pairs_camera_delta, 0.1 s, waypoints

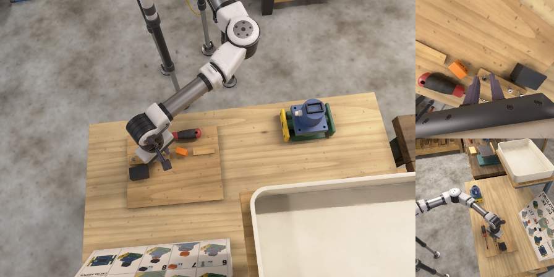R -145 52 1004, 9 34 94, -69 70 -18, 22. Base. Camera 995, -9 -33 -94

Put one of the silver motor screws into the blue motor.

position x=+0 y=+2 z=+6 rotation rx=-0.1 ry=-0.1 rz=+0.0 | base forward=+0 left=+0 turn_left=+0.0
